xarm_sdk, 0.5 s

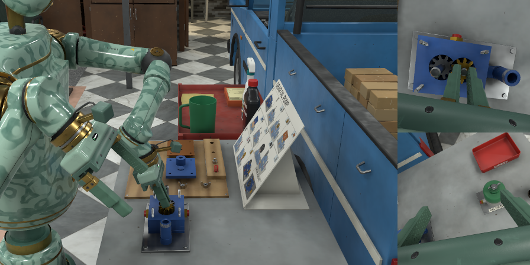R 352 -431 345, 68 -2 -73, -15 -98 -12, 110. L 391 -41 73, 36 -2 -93, -7 -100 0, 11. Base. Camera 438 -1152 763, 3 91 -40, 100 -3 1
right.set_servo_cartesian([352.0, -430.7, 344.8, -171.0, -42.2, -14.9])
right.set_gripper_position(850)
left.set_servo_cartesian([391.5, -40.5, 72.8, -179.8, -21.1, -4.0])
left.set_gripper_position(87)
base.move(0.0, 0.0, 0.0)

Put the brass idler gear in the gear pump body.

right.set_servo_cartesian([352.0, -430.7, 344.9, -171.0, -42.2, -14.9])
left.set_servo_cartesian([391.7, -40.4, 60.6, -179.8, -21.1, -3.9])
left.set_gripper_position(3)
